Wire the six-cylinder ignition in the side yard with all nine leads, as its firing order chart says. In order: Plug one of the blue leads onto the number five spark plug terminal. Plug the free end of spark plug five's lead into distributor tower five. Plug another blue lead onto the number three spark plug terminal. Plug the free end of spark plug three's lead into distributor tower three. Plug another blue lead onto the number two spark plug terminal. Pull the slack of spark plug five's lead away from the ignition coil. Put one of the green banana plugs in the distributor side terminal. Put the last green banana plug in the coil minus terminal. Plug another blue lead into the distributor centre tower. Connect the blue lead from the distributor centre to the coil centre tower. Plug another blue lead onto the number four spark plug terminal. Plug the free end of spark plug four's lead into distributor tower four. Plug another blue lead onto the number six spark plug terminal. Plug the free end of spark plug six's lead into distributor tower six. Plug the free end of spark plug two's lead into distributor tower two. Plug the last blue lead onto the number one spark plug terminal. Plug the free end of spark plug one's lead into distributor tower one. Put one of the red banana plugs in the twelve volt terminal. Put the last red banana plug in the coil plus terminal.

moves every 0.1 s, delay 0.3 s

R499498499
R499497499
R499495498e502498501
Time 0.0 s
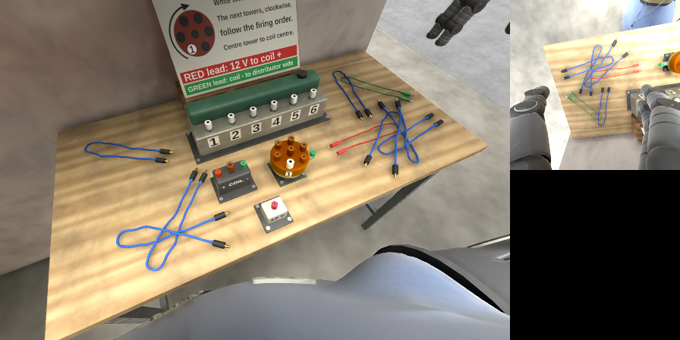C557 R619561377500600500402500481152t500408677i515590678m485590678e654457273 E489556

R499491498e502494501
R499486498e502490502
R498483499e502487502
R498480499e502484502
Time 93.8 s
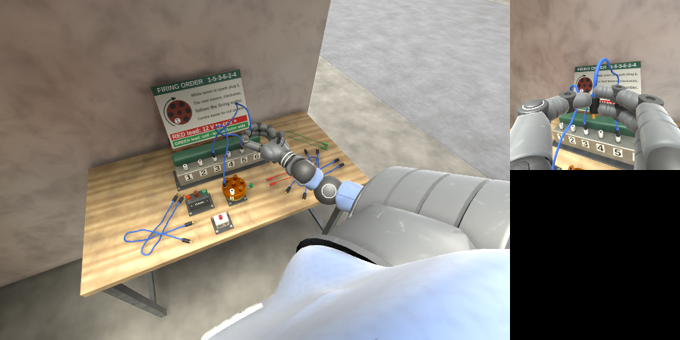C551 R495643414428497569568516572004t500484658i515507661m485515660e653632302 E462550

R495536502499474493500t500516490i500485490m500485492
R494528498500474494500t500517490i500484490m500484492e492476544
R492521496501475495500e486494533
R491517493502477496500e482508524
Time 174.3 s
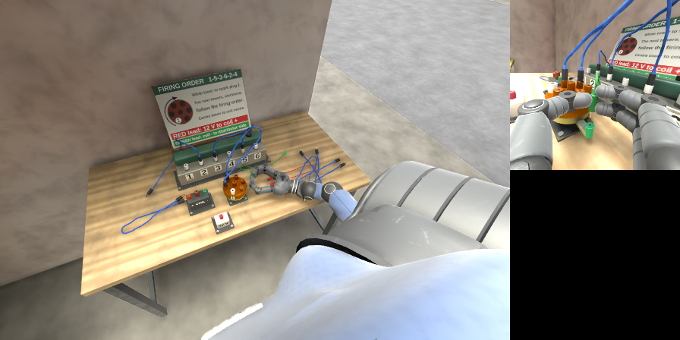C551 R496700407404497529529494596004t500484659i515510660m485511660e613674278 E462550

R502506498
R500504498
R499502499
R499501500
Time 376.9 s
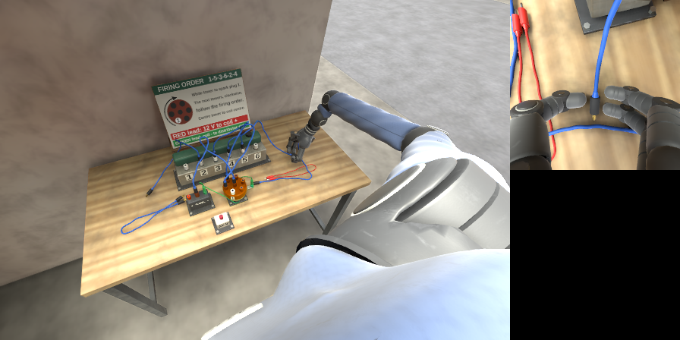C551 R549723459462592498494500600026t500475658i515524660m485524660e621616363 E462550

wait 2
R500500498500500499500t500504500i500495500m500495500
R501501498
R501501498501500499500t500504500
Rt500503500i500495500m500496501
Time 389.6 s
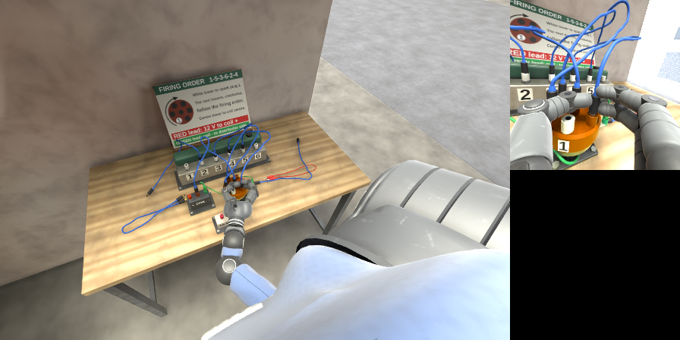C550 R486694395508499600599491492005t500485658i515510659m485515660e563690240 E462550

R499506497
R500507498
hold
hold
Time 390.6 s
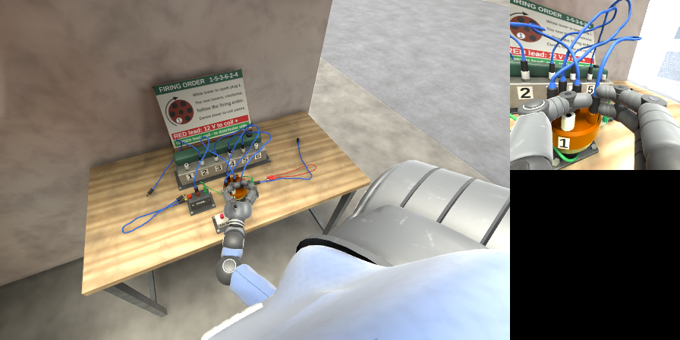C550 R486695394508499600599490492005t500485658i515510660m485515660e564690240 E462550

R500499499t500515493i500489495m500486495
R500500499t500500506i500505507m500501506
Rt500480515i500525514m500523515
Rt500471515i500534515m500530515
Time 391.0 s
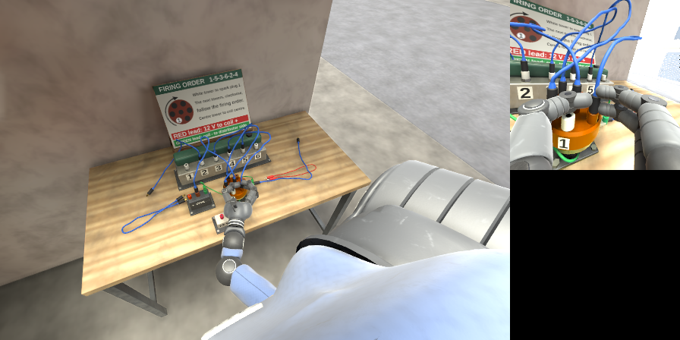C550 R486695394508499600599491492005t500485658i515510660m485515660e564690240 E462550

R500497500t500469511i500536512m500530511
R499495497t500476506i500519505m500515504
R496491494499500500500t500477503i500506501m500505501e504501505
R494487489498500501500t500478501e504500503
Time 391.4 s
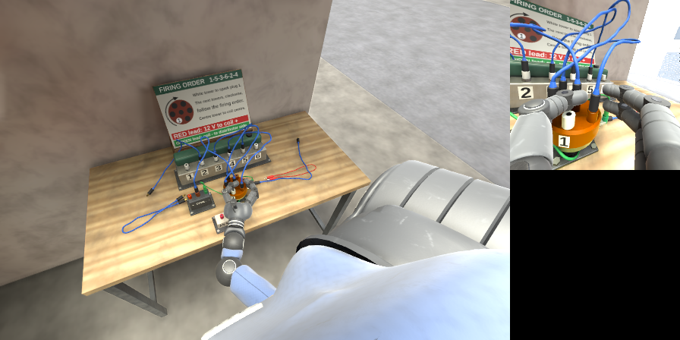C550 R487695394508499600599491492040t500473670i515534674m485537675e564690240 E462550

R493483483495500502500t500480500e502499497
R496481476492501503500t500495501e506498499
R497478470490501504500t500503502e507498499
R498477468489501504500t500505502e504499502
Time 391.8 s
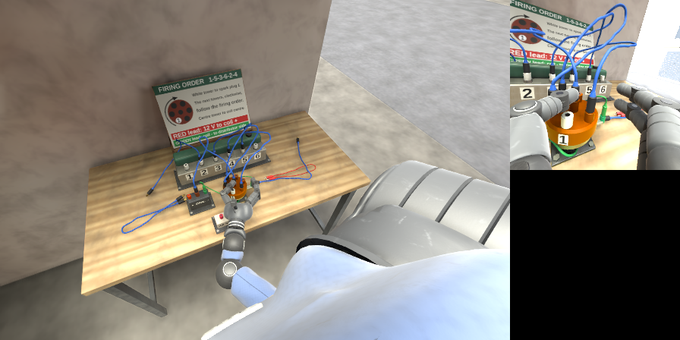C550 R486691390508502600599491492073t500451674i515546677m485546677e566689239 E462550

R498477467487501505500t500504501e501502508
R497478469487501505500e495504512
R497482474489501504500t500501500e491504513
R498487481491501502500e489504512
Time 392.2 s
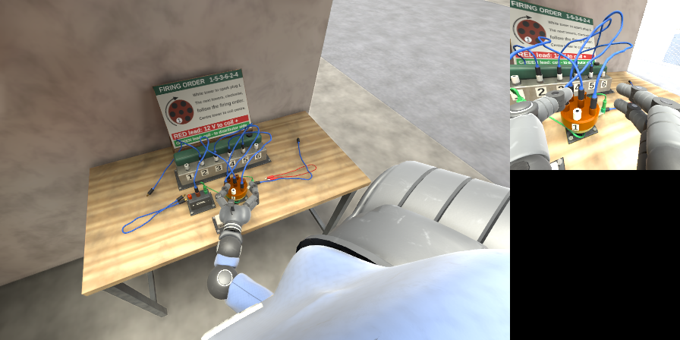C550 R485683377508518598600496493072t500451675i515546677m485546677e569689240 E462550

R498493489495501501500e491503507
R499497496e495501503
hold
hold
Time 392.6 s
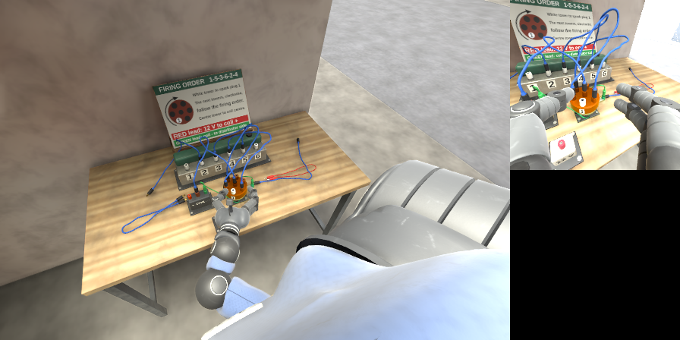C550 R484676367507534594600500492071t500452675i515546677m485546677e566691244 E462550

R510495503504501498500t500504495i500495494m500496494e506498491
R522491508507502495500t500509489i500488483m500488483e512494481
R533488513510503493500t500512484i500488484m500488484e520491480
R540486518513503491500t500511487i500490489m500490489e522489475
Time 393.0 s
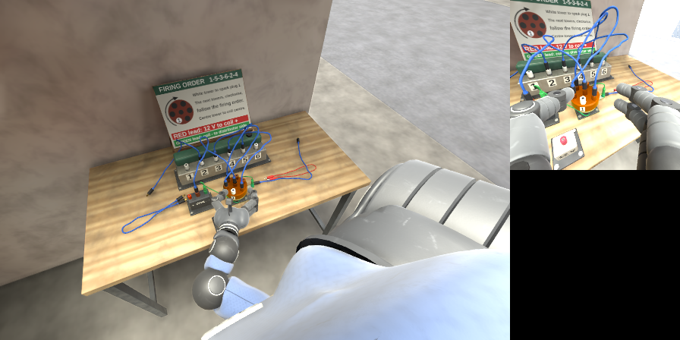C550 R486675368509532594600499491069t500453675i515545676m485545676e566690243 E462550

R543486522512502489500t500507493i500490497m500490497e519490473
R543485524511502487500t500504498i500494500m500494500e518492482
R542485527509502486500t500503500i500495500m500495500e523495502
R540487530506502485500t500504501i500496500m500496500e529497520
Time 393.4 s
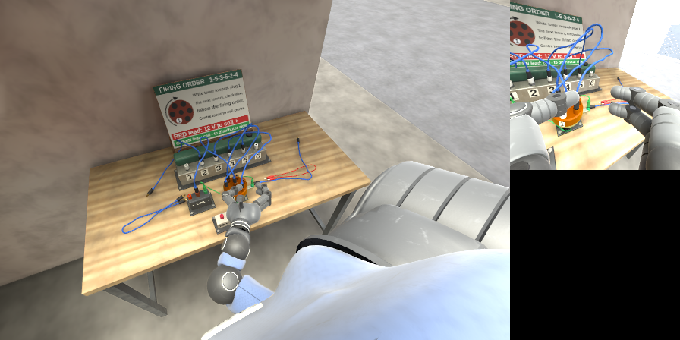C550 R500671375515517597599490486043t500466659i515532660m485532660e573686232 E462550

R538488533502502485500t500506500e529498529
R535488535499502484500t500504499i500499499m500499499e525498532
R532489537496501483500t500508497i500496498m500495498e520500534
R528490538492500482500t500500499i500499499m500498499e516501537
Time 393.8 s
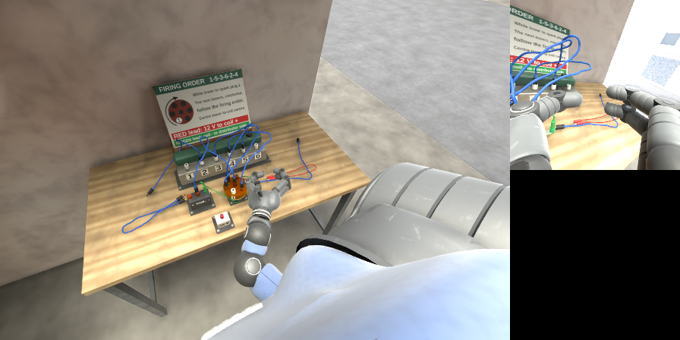C550 R518664388520504598594470482032t500471659i515525660m485525661e584685238 E462550

R523491539488500481500t500503499i500495499m500495499e511502540
R520492540485499481500t500498502i500501501m500502501e506501544
R516494541483497482500m500502501e502502547
R512496540481495483500e497502549
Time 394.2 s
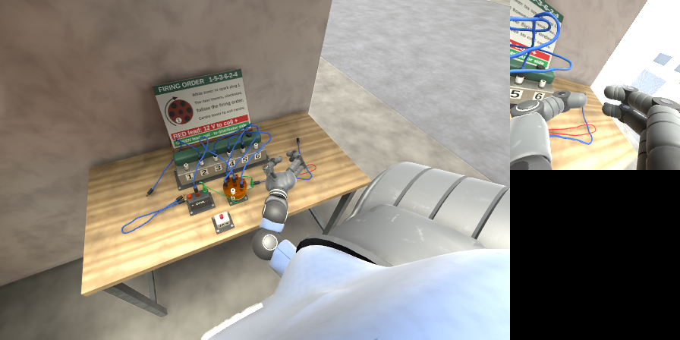C550 R532660405522506597582445485024t500476657i515522659m485522659e591685254 E462550

R508497539479494484500e491502554
R505497537478493485500e486501558
R503497533479492486500
R502499529481492488500e488495554
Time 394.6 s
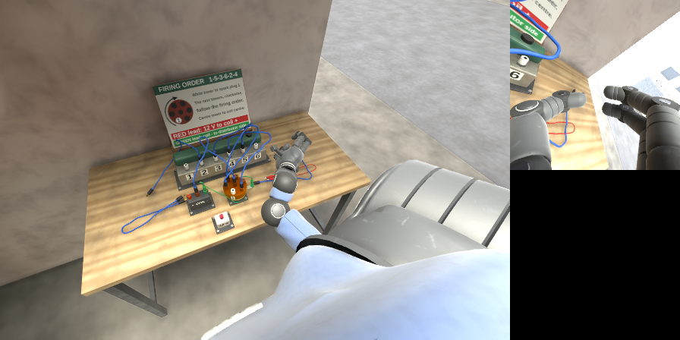C551 R539659423522526594564423507025t500475659i515523660m485523660e589686275 E462550

R502499524484492491500e501488555
R502499517488493493500e506488543
R501499512490494495500e504489533
R500500511491495495500e505487532
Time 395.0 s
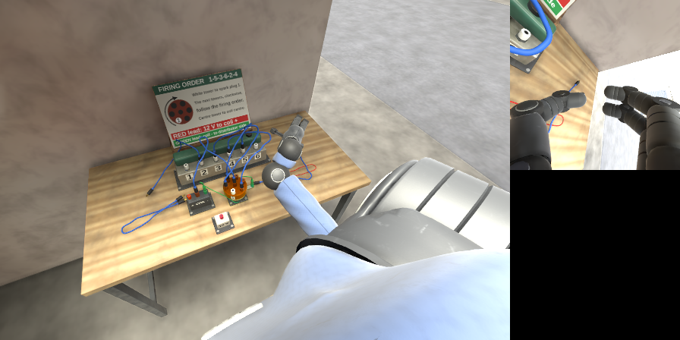C551 R541660439518551584543419540026t500475659i515523660m485523660e586684299 E462550

R500500512492495495500e515481537
R501500514491494495500e527473540
R503503521486489492500e512483529
R505505529481484489500e478502514
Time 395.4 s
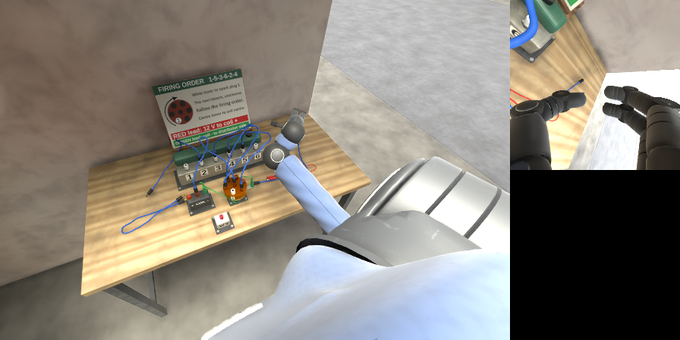C551 R542662445516559579533422552026t500475659i515523660m485523660e590677314 E462550

R505509530479480488500
R505512529480478488500
R504517528482477489500
R507519528483476490500
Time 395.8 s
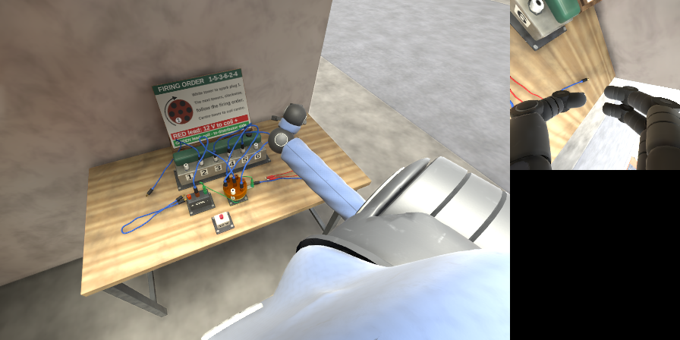C551 R544666457512577563506436577026t500475659i515523660m485523660e589672326 E462550

R508523526483475492500
R510524525485474492500
R510526523486473493500
R511529521487472493500
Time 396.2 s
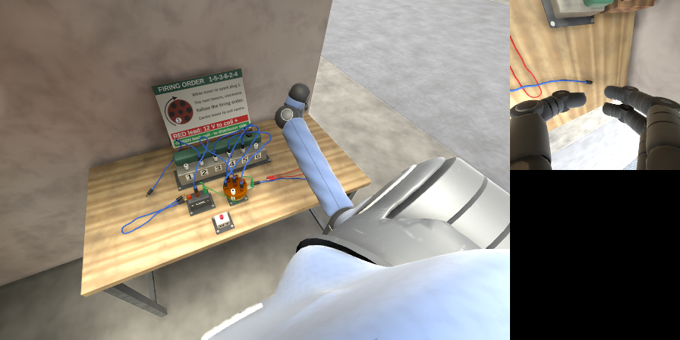C551 R547674469506589545472459587026t500475659i515523660m485523660e569674335 E462550

R511531519488472494500
R512533518489472495500
R513534516490472496500
R513536515491472497500
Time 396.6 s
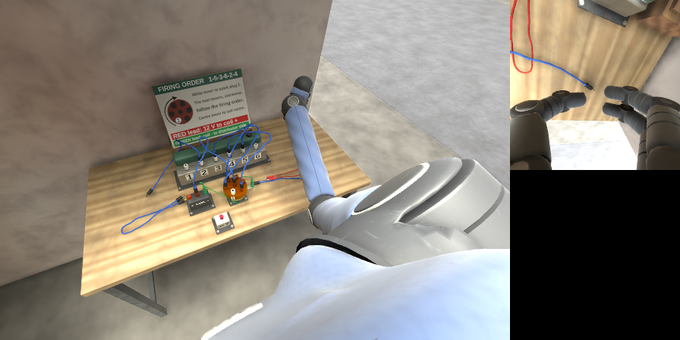C551 R553689480501598522430485570026t500475659i515523660m485523660e555670345 E462550

R513537513492472498500
R513536511493473499500
R511530508495478499500
R509523505497484500500
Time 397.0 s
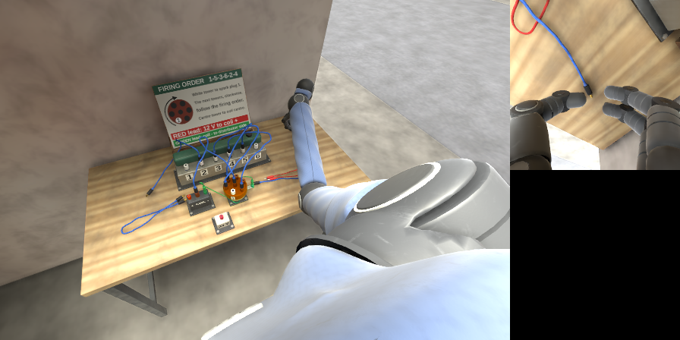C551 R558704486499600508409496540026t500475659i515523660m485523660e549663354 E462550

R505511501499491500500
hold
hold
hold
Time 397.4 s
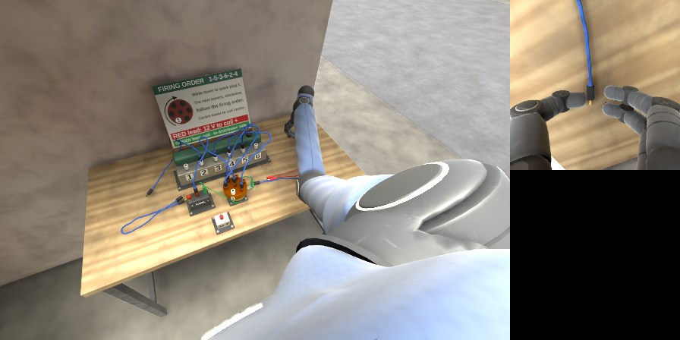C551 R562717489499600498401499510026t500475659i515523660m485523660e549659359 E462550

R501499499
hold
R502502498501499500500
R504508497501498499500
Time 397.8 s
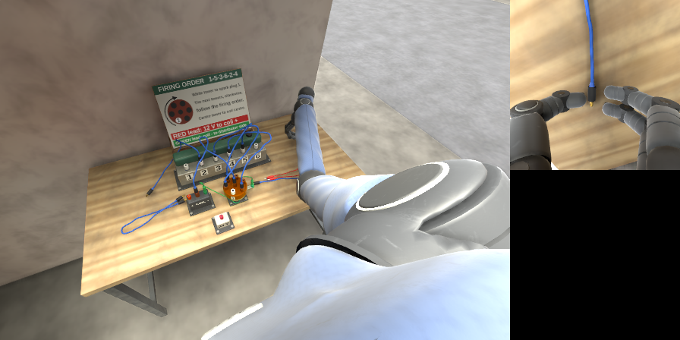C551 R562717489499600499401499510026t500475659i515523660m485523660e549659359 E462550

R504514496500497499500
R503516497
R502513498501499500500
R501508498
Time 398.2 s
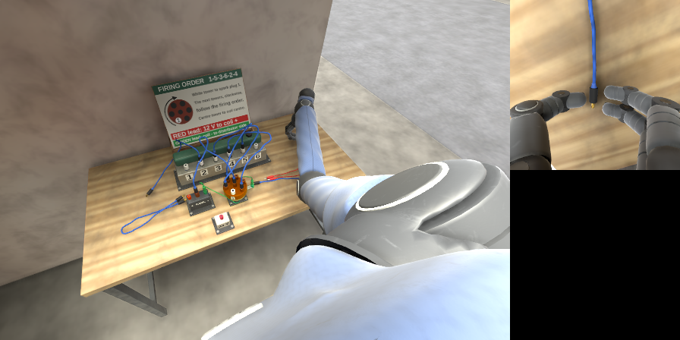C551 R563720489500600500400500508026t500475659i515523660m485523660e550660358 E462550

R500503498
hold
hold
R499502497t500505501i500496501m500496501
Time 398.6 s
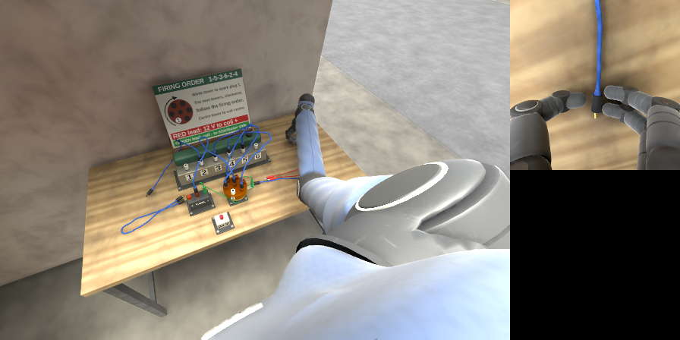C551 R564725489500600500400500506025t500475658i515523660m485523659e550661358 E462550

R499501496
Ri500496501m500496501
Rt500503500i500495500m500495500
Rt500503500i500495500m500495500
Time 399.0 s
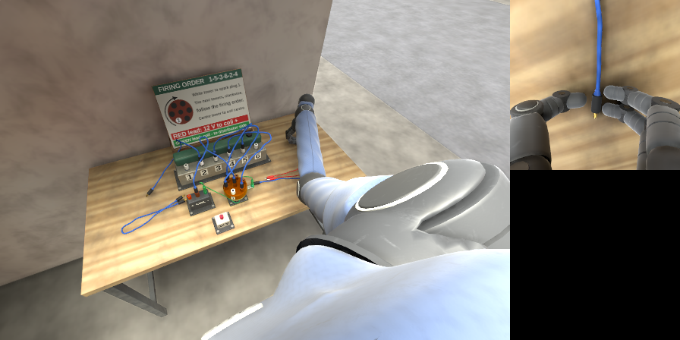C551 R564725489500600500400500506019t500479658i515520660m485520660e550661357 E462550

Ri500495500m500499500
Rt500503501i500496501m500502501
R500502497t500500501i500496501
Rt500498501i500495501
